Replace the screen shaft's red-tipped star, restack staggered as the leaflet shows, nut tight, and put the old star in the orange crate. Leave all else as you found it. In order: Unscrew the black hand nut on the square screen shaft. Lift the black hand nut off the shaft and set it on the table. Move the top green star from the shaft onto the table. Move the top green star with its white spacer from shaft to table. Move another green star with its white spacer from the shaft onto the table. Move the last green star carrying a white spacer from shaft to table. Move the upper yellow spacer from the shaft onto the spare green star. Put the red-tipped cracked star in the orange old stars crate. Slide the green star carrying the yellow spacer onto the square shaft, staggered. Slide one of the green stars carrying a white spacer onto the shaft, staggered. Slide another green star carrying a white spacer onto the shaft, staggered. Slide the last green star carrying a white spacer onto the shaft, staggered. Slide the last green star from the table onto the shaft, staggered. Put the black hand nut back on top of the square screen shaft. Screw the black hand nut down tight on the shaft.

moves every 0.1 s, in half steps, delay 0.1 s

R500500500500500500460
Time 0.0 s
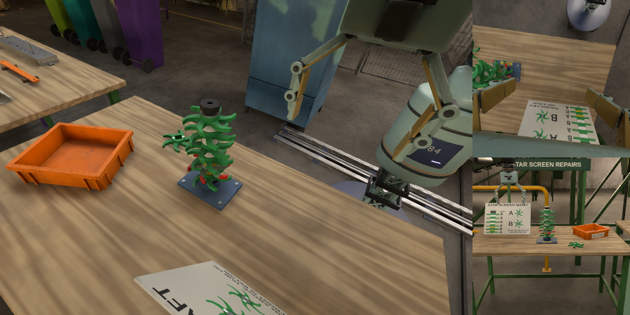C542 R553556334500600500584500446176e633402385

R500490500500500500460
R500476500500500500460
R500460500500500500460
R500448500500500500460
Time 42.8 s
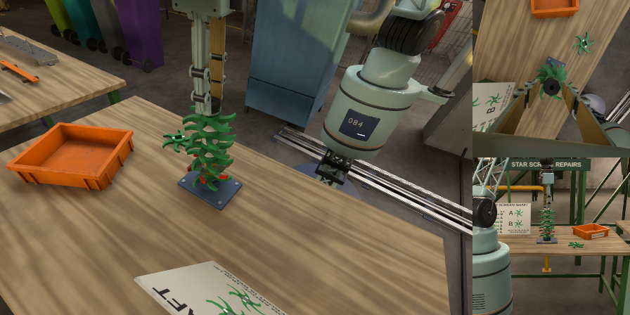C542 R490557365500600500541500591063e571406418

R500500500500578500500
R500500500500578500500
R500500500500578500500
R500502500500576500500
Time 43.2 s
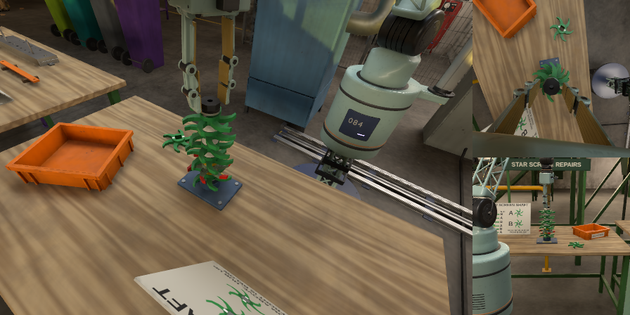C542 R490558365500600500586500552063e571406418

R500500500500576500500
R500500500500578500500
R500500500500578500500
R500500500500576500500
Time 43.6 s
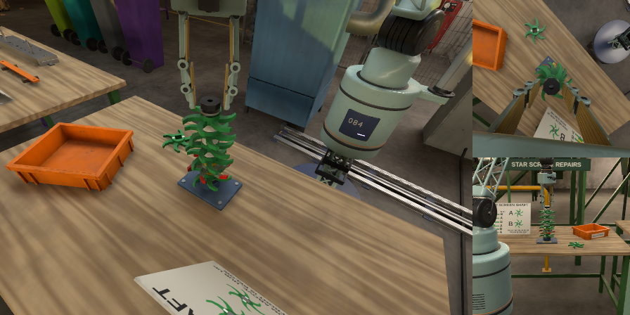C542 R490558365500600500600500494063e571406418

R500500500500576500500
R500500500500578500500
R500500500500578500500
R500502500500576500500
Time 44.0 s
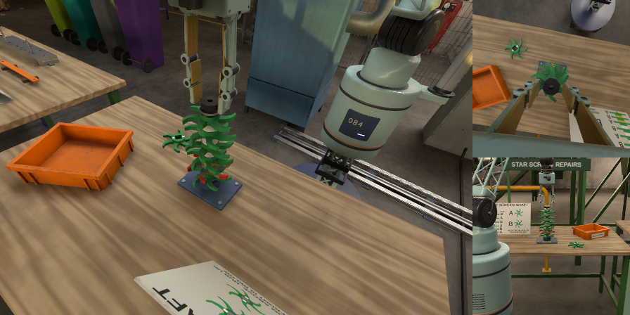C542 R490558365500600500578500438063e571406418

R500502500500576500500
R500500500500576500500
R500500500500576500500
R500500500500578500500
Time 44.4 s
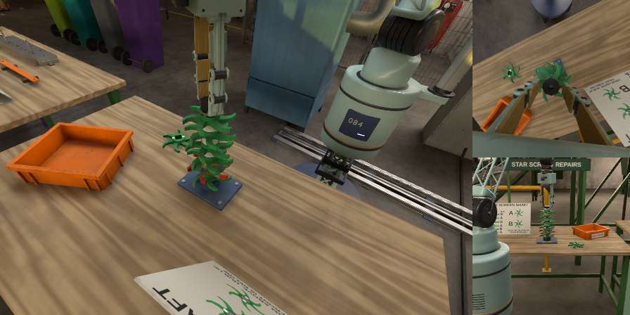C542 R490558365500600500530500405063e571406418

R500500500500578500500
R500500500500576500500
R500500500500578500500
R500500500500578500500
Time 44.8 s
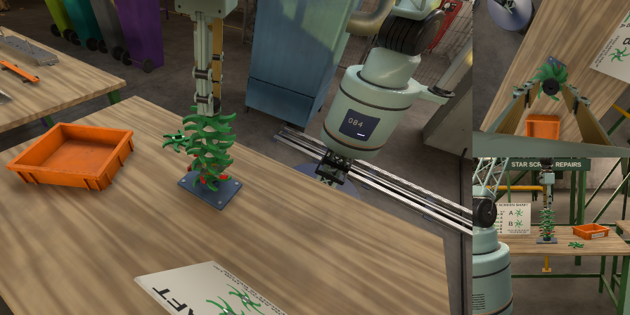C542 R490558365500600500470500405063e571406418

R500500500500576500500
R500500500500576500500
R500500500500578500500
R500500500500578500500
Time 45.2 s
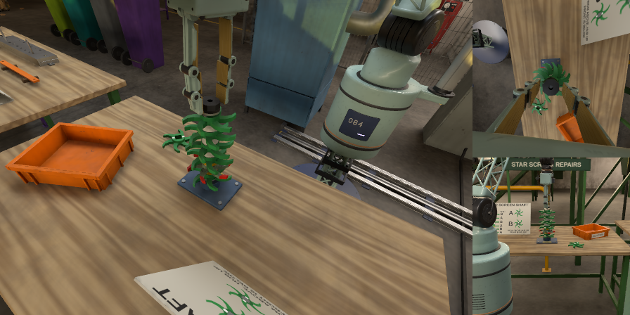C542 R490558365500600500421500438063e571406418

R500500500500576500500
R500500500500576500500
R500502500500576500500
R500502500500578500500
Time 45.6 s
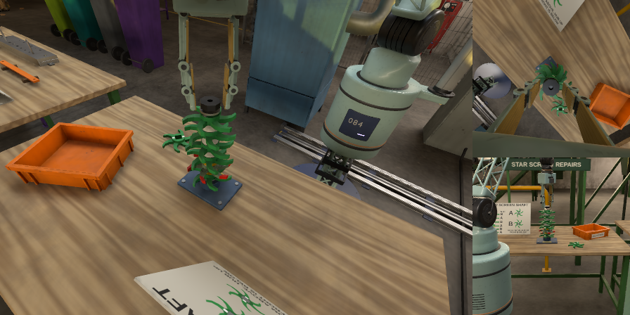C542 R490558365500600500400500494063e570406418

R500500500500578500500
R500498500500576500500
R500500500500554500500
R500502500500524500500
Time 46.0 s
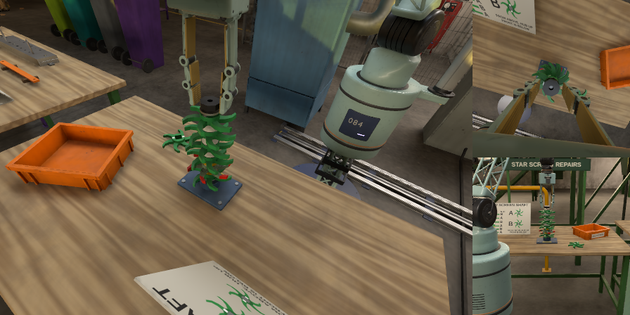C542 R490558365500600500413500550063e570406418

hold
hold
R500498500500500500463
hold
R500500500
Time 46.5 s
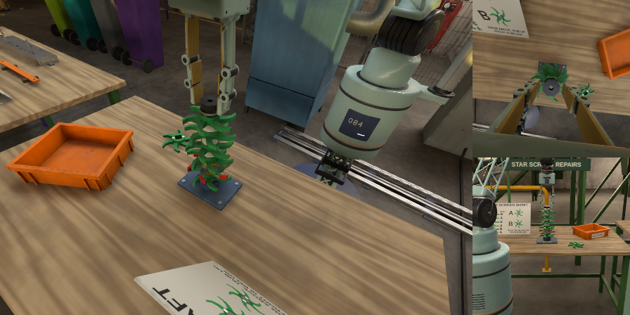C542 R490558365500600500416500555058e570406418

hold
hold
hold
R500502500500492500500
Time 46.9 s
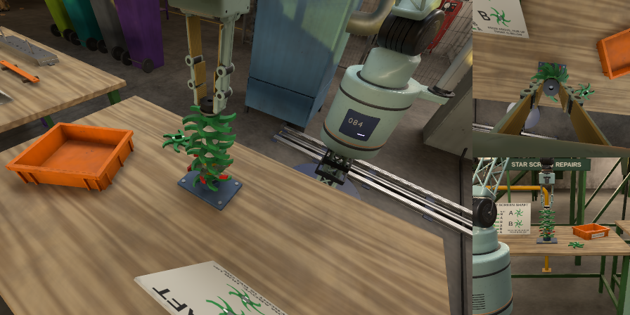C542 R490558365500600500416501555042e570406418

R500500500500462500500
R500500500500432500500
R500500500500422500500
R500500500500422500500
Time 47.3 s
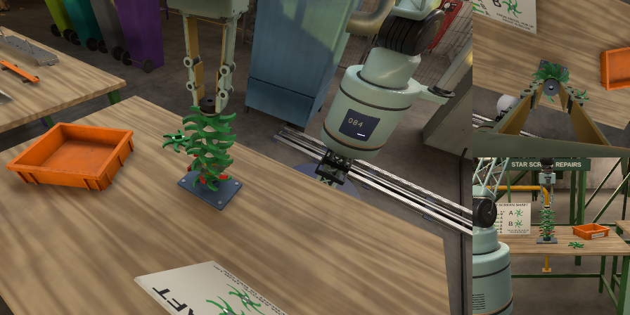C542 R490558365501600500402501522042e571406418

R500500500500422500500
R500500500500422500500
R500500500500420500500
R500500500500422500500
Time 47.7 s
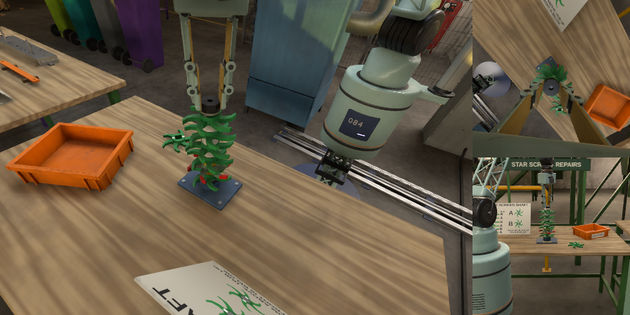C542 R490558365500600500408500462042e571406418

R498500500500422500500
R498500500500422500500
R498500500500420500500
R498500500500422500500
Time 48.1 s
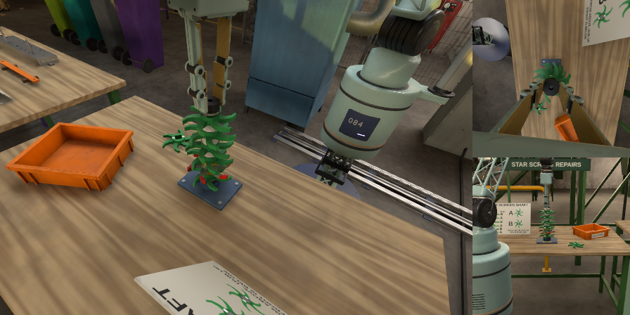C542 R490558365500600500446501416042e571406418

R498498500498422500500
R498498498500422500500
R498498498500422500500
R498498498500420500500
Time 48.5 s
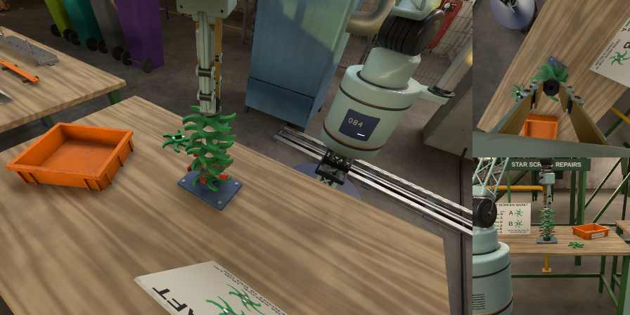C542 R490558365500600500505500400042e571406418

R498498498500420500500
R498498498500422500500
R498498498500422500500
R498498498500422500500
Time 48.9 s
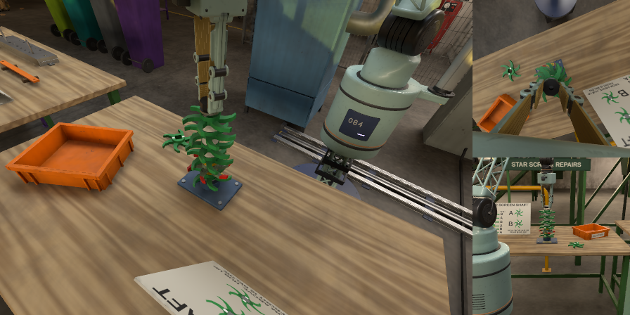C542 R490558365500600501562500421042e571406418

R498498498500422500500
R498498498500422500500
R498498498500422500500
R498498498500420500500
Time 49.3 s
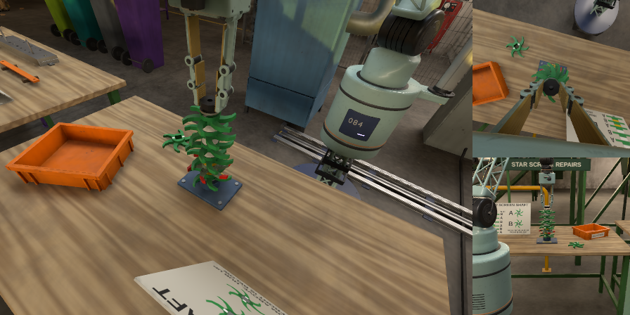C542 R490558365500600500596500471042e571406418

R498498496500422500500
R500496496500430500500
R500496498498458500500
R500494498
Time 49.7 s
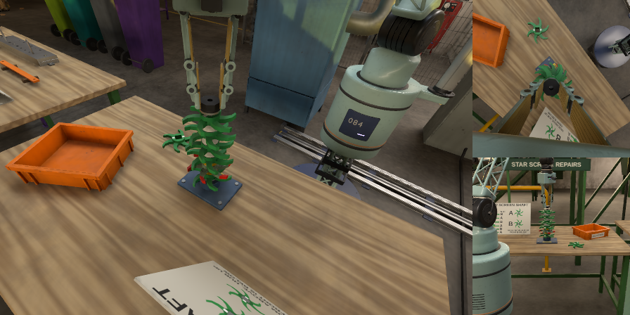C542 R490557365500600501597500525042e571406418

hold
hold
hold
R500474498
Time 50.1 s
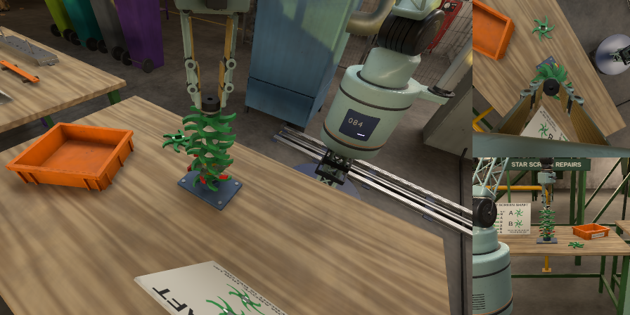C542 R490557365500600500596500528042e571405418

R500450504
R504444528500500500500
R508456561
R510474585500498498500
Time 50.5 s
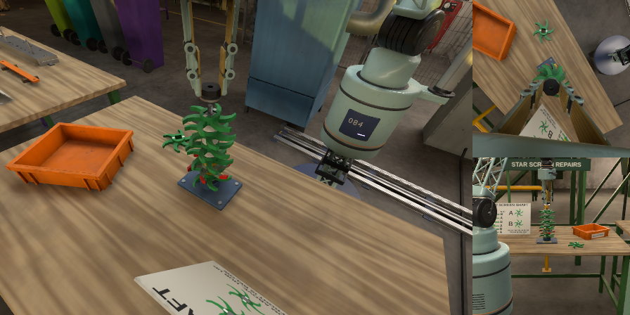C542 R490548369499600500596501528042e577400424

R511490599500496498500
R511500603
R511504603504498498500
R510520595504496500500
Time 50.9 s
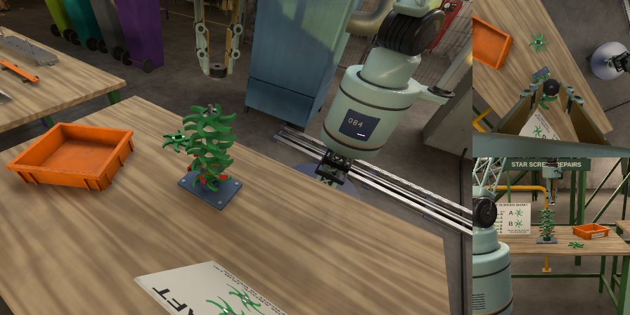C542 R493546391500600498595501530042e581394437

R508544583504494500500
R506572559
R504592534504496498500
R501602514504496500500
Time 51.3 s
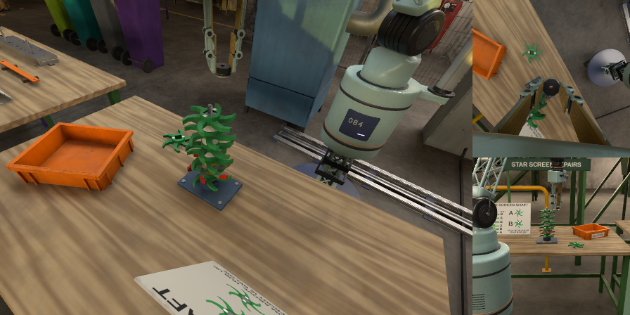C542 R495558407500600498594501533042e575396440

R502602506502496502500
R502602502502496502500
R500602502500496502500
R500602502500496502500
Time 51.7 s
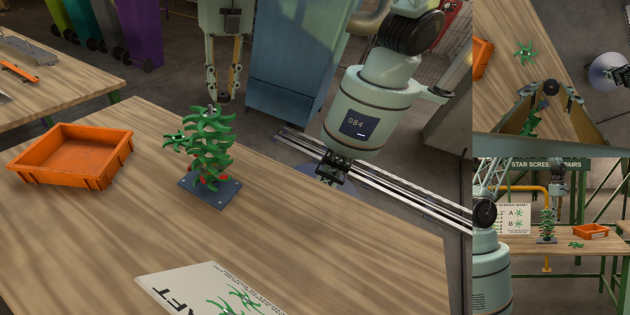C542 R495581408501600500593499536042e562406435

R502602504
R500602504500498502500
R502600504500496502500
R502594502
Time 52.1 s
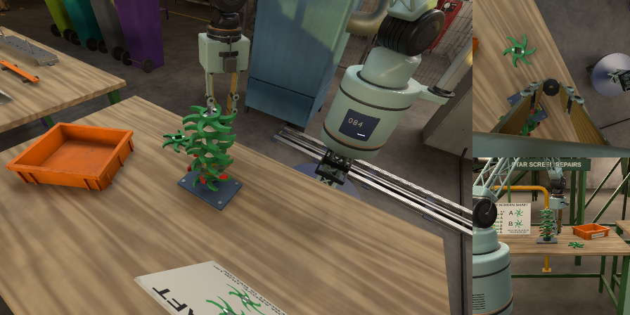C542 R495603409501600501592499539042e548419430

R500586500
R500574500
R500560498
R502540498
